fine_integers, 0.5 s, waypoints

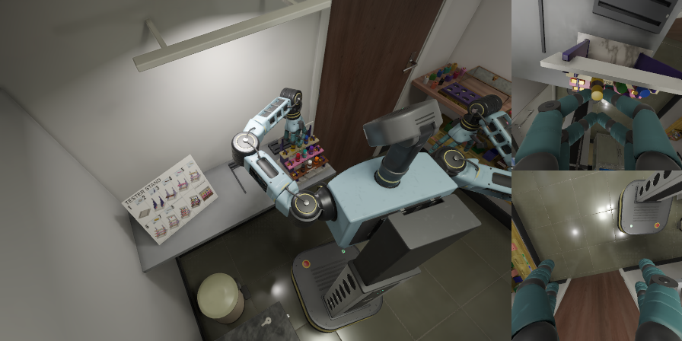R 193 -452 215, 0 0 -100, 2 100 0, 112, tips 19 -66 131, 19 66 131, -19 66 131, -19 -66 131. L 468 86 194, -20 -7 -98, 42 -91 -2, 11, tips 19 14 131, 19 -13 131, -19 -6 128, -19 7 128. Base. Camera -241 421 1061, 58 -11 -81, -29 -95 -8
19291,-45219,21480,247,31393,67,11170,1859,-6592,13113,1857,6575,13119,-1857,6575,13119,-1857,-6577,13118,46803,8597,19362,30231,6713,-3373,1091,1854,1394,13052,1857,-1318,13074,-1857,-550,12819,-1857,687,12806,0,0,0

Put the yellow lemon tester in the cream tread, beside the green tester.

19323,-45210,21479,250,31393,77,11170,1859,-6583,13116,1857,6567,13122,-1857,6567,13122,-1857,-6567,13123,47185,8480,17762,30139,6833,-3076,0,1854,861,12828,1857,-370,12724,-1857,-441,12755,-1857,558,12739,-40,-111,-3
